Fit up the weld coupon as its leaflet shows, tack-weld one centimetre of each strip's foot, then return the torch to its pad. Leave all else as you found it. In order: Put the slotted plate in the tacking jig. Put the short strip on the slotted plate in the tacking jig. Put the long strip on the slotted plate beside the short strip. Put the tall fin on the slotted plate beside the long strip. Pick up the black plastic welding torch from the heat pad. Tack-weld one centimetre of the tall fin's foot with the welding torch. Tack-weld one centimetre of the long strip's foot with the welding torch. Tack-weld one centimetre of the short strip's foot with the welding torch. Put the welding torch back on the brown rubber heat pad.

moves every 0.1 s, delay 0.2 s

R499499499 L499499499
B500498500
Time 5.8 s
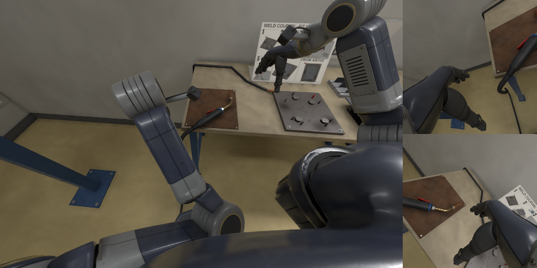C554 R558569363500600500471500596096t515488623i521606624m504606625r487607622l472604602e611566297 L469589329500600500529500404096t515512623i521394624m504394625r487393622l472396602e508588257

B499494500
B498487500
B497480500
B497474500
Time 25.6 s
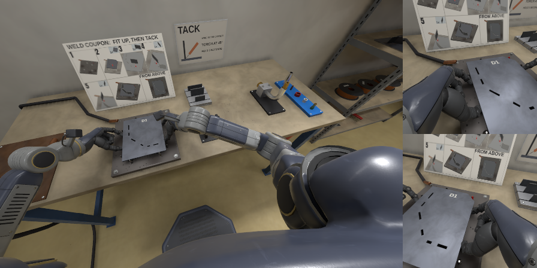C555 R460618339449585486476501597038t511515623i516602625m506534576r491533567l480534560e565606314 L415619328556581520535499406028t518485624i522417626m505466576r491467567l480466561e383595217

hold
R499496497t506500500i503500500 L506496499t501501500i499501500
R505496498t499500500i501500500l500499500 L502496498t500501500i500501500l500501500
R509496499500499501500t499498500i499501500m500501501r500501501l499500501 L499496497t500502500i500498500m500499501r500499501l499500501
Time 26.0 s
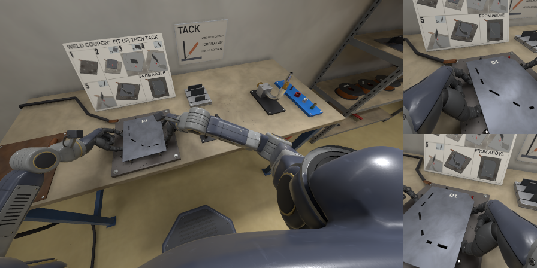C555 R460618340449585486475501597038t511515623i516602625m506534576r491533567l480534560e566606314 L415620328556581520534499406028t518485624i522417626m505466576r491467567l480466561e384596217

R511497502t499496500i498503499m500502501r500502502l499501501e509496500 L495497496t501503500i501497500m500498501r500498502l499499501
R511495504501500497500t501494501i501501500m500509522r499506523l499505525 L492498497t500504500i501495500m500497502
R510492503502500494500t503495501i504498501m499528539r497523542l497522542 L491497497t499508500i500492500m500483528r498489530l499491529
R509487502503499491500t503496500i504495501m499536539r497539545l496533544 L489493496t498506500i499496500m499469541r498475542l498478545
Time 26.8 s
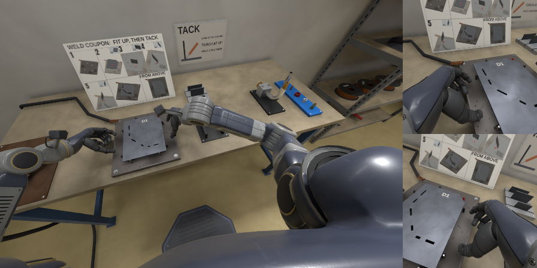C554 R468611342463592490473500596063t514508624i520599625m505573621r487573619l474573611e567599320 L408615326557580520533500406055t516493624i521411626m505435618r489439614l474437609e383595215

R510478503505499484500i500494500r500507501 L478475493m499488504r499488502l500490498
R509480502505499485500i500494500e485467516 L481477493r499492501
R508482501504499487500i500495500r500502500e486471512 L485481494m500497501l500496499
R507487501502499490500l500501500e490479508 L489486495r500497501
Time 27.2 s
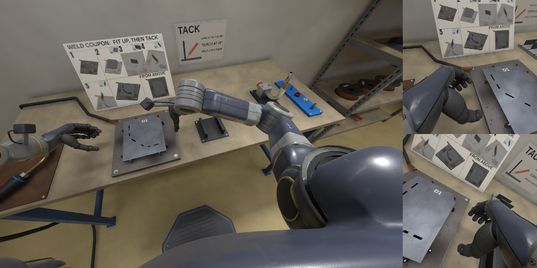C554 R473602343486599496472500596066t515507624i521591625m504586625r487586621l473588609e560585330 L398605323557580520533500406063t515493624i521414626m504416625r488417620l473414610e381589213

R505491501501499493500 L493490497m500499500
R503495500 L497494499
R502498499501500499500
L501499499
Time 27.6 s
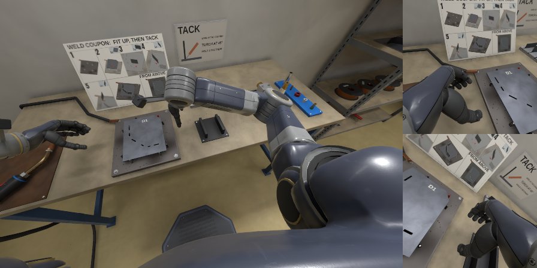C554 R476597344500600499471501596064t515507624i521587625m504586625r488587621l473589609e556575334 L394600322557580520533500406064t515493624i521414626m504414625r488413622l473411609e379586212

hold
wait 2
R502500500 L502499500
R503501500 L503499500
hold
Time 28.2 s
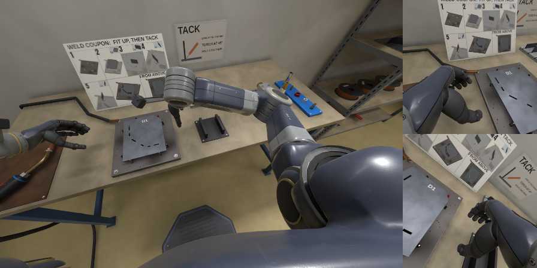C554 R476597344500600500471500596064t515507624i521587625m504586625r488587621l473589609e555574334 L393600322557580520533500406064t515493624i521414626m504414625r488413622l473411609e379585213

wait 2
Rm500501500
Rt500496501i501505501m500503500r500495500
Rt500489501i501511501m500509501r500474491l502484501
Rt500484499i502516499m501515500r502456468l505460490
Rt500485498i502510499m502517500r503461451l506452467
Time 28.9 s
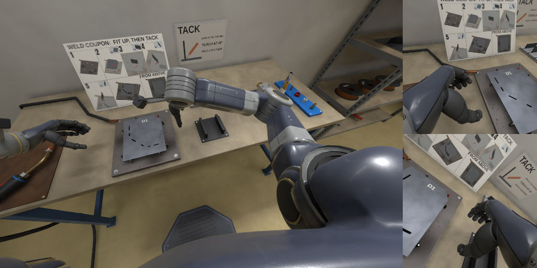C554 R476597344500600500471500596066t515506624i521588626m504587625r488586621l473589609e556574334 L394600322557580520533500406064t515493624i521414626m504414625r488413622l473411609e379585213

Ri502508498r502480459l504469452
Rr501496479l501490465
Rl500500482
Rr500500498
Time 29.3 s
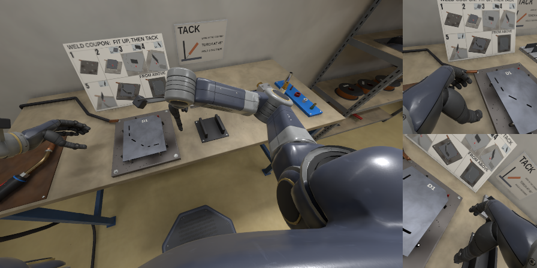C554 R476597344500600500471500596096t515488623i524604625m506605626r490540575l479538579e556574334 L394600322557580520533500406064t515493624i521414626m504414625r488413622l473411609e379585213

R503499504t500507501i500492501m500493499r500500496l501500496
R506500512t500512501i500488501m500488499
R510502521t500513502i500487501m500489500
R515503531t500511501i500489500m500487501
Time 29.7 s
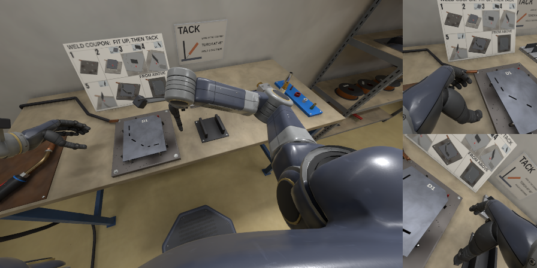C554 R477597345500600500471500596096t515488623i524604625m506605625r490540569l479538561e556574334 L394600322557580520533500406064t515493624i521414626m504414625r488413622l473411609e379585213

R518503538i500488500m500487500
R519503542i500489500m500488500e520501495
R520503544t500503499i500489500m500488500e517498496
R520503544t500507499i500488500m500488500e514500496
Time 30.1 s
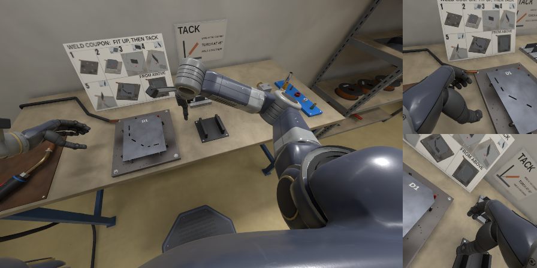C554 R482599358500600500471500596069t515504626i524587626m506588626r490540567l479539560e563576332 L394600322557580520533500406064t515493624i521414626m504414625r488413622l473411609e379585213

R520503544t500509500i500488500m500488500e509500497
R519504544t500511500i500487500m500488500e506499498
R519504542t500511500i500494500m500495500e502498500
R518505538t500511500i500495500m500495500e499499501
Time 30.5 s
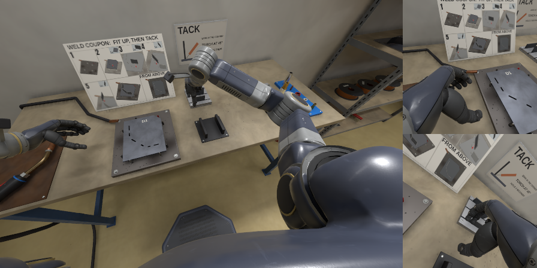C554 R490601378500600499471501596048t515510624i524572626m506573625r490540567l479539560e569576330 L394600322557580520533500406064t515493624i521414626m504414625r488413622l473411609e379585213

R513508529t500511500m500497500e499501500
R507512515t500502499i499497499m500498499
R503512505t501512497i499493498m500493498r500501498l500501499
Rt500505500i500499500m500499500r500501499l500501500 L501500499
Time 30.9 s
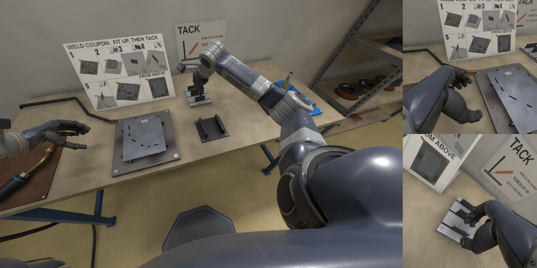C554 R497603395500600499471501596027t515523625i524565626m506565626r490540567l479539560e570575330 L394600322557580520533500406064t515493624i521414626m504414625r488413622l473411609e379585212

R501501499t501510498i500497499m500496499r500500499l500500499
Rt499497501i500504501m500503501r500500501l500500501
Rt500499501
R501503499i500503501
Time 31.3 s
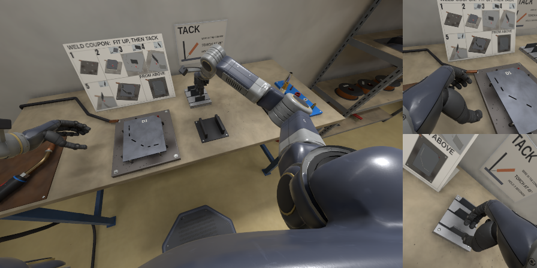C554 R498607396500600500471500596015t515531624i524561625m506562625r490540566l479539559e570577330 L394600322557580520533500406064t515493624i521414626m504414625r488413622l473411609e379586212

R501510499
R501515500
R500516500
R500515499
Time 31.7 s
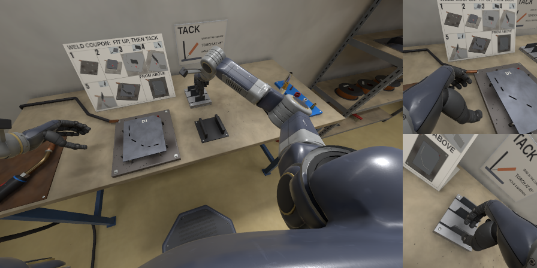C554 R498609396500600500471500596019t515530624i523564625m506564625r490540566l479539560e570578329 L394600322557580520533500406064t515493624i521414626m504414625r488413622l473411609e379586212

R501512499 L501499499
R501508499
R501504499
hold
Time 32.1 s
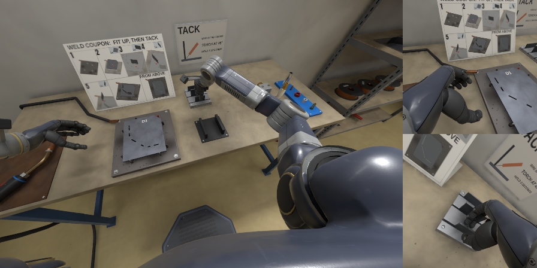C554 R498616396500600500471500596019t515530625i523564625m506564625r490540566l479539560e570582328 L394600322557580520533500406064t515493624i521414626m504414625r488413622l473411609e379586212

hold
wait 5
Rt500506500i500495500m500495500
hold
Rt500506500i500494500m500495500
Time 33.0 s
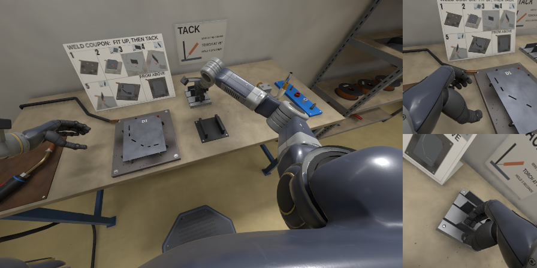C554 R498617396500600500471500596018t515530625i523564625m506564625r490540566l479539560e570582328 L394600322557580520533500406064t515493624i521414626m504414625r488413622l473411609e379586212

Rt500505500i500494500m500495500
Rt500505500i500494500m500495500
Rt499505500i500494500m500495500
Rt499502500i500498500m500495500
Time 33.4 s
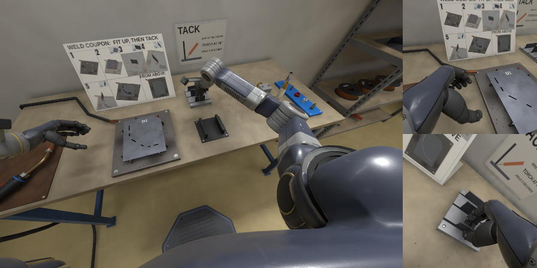C554 R498617396500600500471500596004t516537625i524556626m506557625r490540566l479539560e570582328 L394600322557580520533500406064t515493624i521414626m504414625r488413622l473411609e379586212

Rt500505498i499497499m500498499r500500499
Rt501512495i499494497m500496497r500500497l500500498
Rt502517493i498492496m499494496
Rt502517493i498491496r500500497l501500497
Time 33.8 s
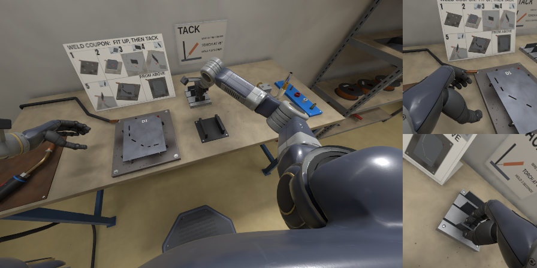C554 R498617397500600500471500596001t515538625i524554626m506554626r490540566l479539560e570582328 L394600322557580520533500406064t515493624i521414626m504414625r488413622l473411609e379586212

Rt502516494r500500497
Rr500500497l501501498
Rr500500497l501500498
R500494499r500500497l500500498
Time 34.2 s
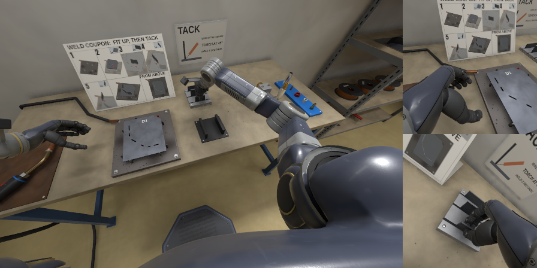C554 R498617396500600500471500596000t515540624i524554625m506554625r490540562l479539557e570582328 L394600322557580520533500406064t515493624i521414626m504414625r488413622l473411609e379586212

R500486499
R501477499m500493497r500501497l500500498e499485506
R501471499
R501471499l500501498
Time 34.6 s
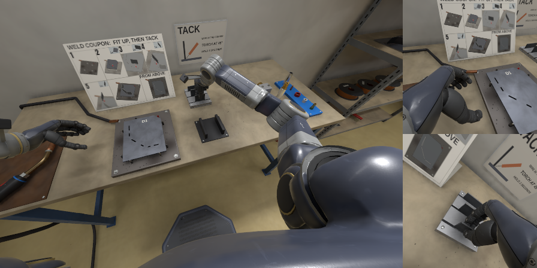C554 R498613396500600500471500596000t515540624i524554625m506554625r490540559l479540554e570581328 L394600322557580520533500406064t515493624i521414626m504414625r488413622l473411609e379586212

R500476499
R501484500m499493496r499501499
hold
R501498499l500501499
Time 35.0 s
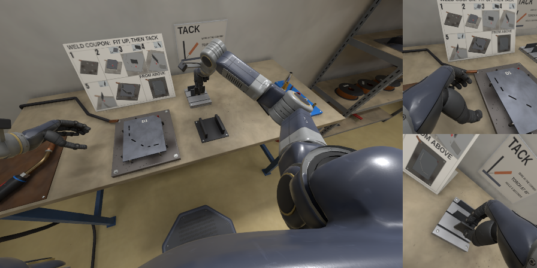C554 R498602396500600500471500596000t515540624i524554625m506554625r490541557l478541552e569575330 L394600322557580520533500406064t515493624i521414626m504414625r488413622l473411609e379586212

Rr500501499
hold
R499499496
R494500489
R488500480
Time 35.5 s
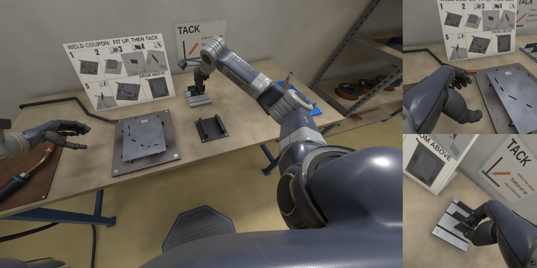C554 R498601396500600500471500596000t515540624i524554625m506554625r490542556l478542551e569574331 L394600322557580520533500406064t515493624i521414626m504414625r488413622l473411609e379585212

R483500471e496501501
R479500465e493501502
R476500461e491503502
R474501459500500500500e487502503
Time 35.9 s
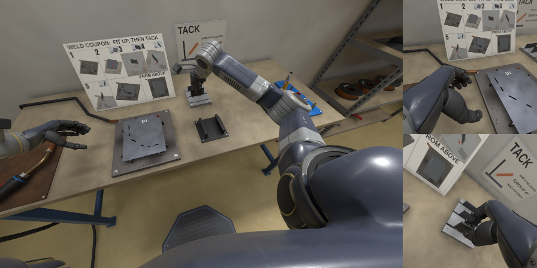C554 R493601388500600500471500596000t515540624i524554625m506554625r490542556l478542551e568575331 L394600322557580520533500406064t515493624i521414626m504414625r488413622l473411609e379585212

R475501460e483501504
R475500460500500500500e481502504
R475500459e479501504
R475501459500500500500e476500504
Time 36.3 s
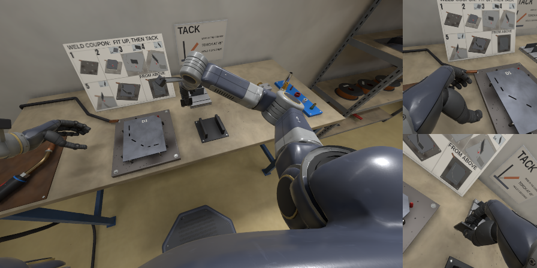C554 R481602371500600501471499596000t515540624i524554625m506554625r490542556l478542551e563576332 L394600322557580520533500406064t515493624i521414626m504414625r488413622l473411609e379586212

R475501460501500500500e472501503
R475500460e470498503
R475500460
R476501461
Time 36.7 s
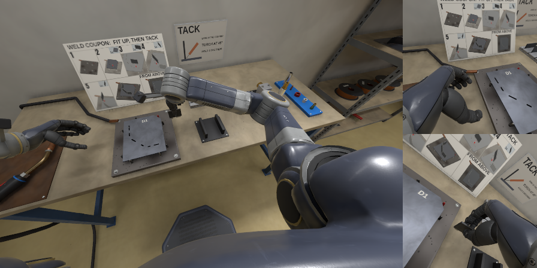C554 R470602354500600502471498596000t515540624i524554625m506554625r490542556l478542551e552576334 L394600322557580520533500406064t515493624i521414626m504414625r488413622l473411609e379585213

R479502465500500501500
R483503470
R487504477
R489506482e483499497
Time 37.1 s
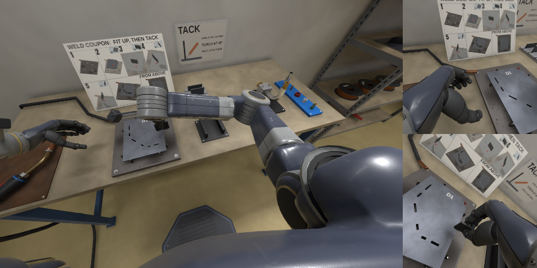C554 R459603337499600502471498596000t515540624i524554625m506554625r490542556l478542551e539576334 L394600322557580520533500406064t515493624i521414626m504414625r488413622l473411609e379585213

R490507483
R491507484
R493507486
R496506490
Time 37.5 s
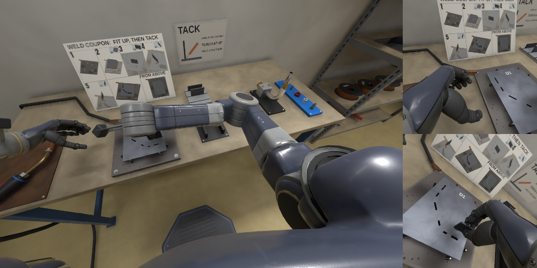C554 R453606328499600502471498596000t515540624i524554625m506554625r490542556l478542551e530576332 L394600322557580520533500406064t515493624i521414626m504414625r488413622l473411609e379585213

R498502495
hold
hold
hold
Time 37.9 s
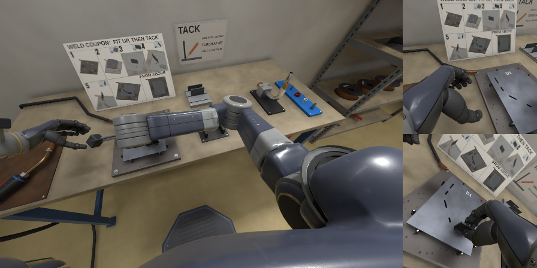C554 R450608324499600502471498596000t515540624i524554625m506554625r490542556l478542551e527578331 L394600322557580520533500406064t515493624i521414626m504414625r488413622l473411609e379585213

R502500500501500500500
R502502500502500500500
R502502500
R502501499501500501500
R502501499
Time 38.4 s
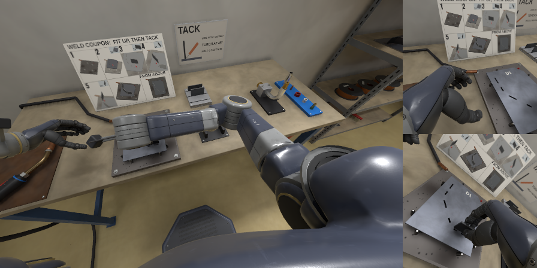C554 R451609324499600504471496596000t515540624i524554625m506554625r490542556l478542551e527578331 L394600322557580520533500406064t515493624i521414626m504414625r488413622l473411609e379585213

R501502499
R501502499
R501503499
R502503500
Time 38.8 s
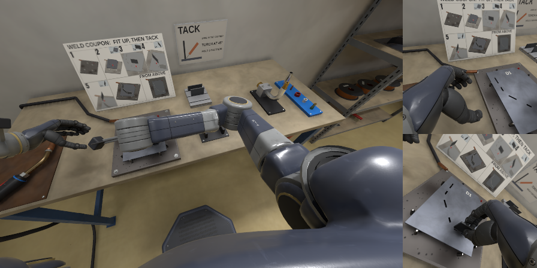C554 R451610325499600504471495596000t515540624i524554625m506554625r490542556l478542551e527579331 L394600322557580520533500406064t515493624i521414626m504414625r488413622l473411609e379585213

R502503500
R501502499
R501501499
hold
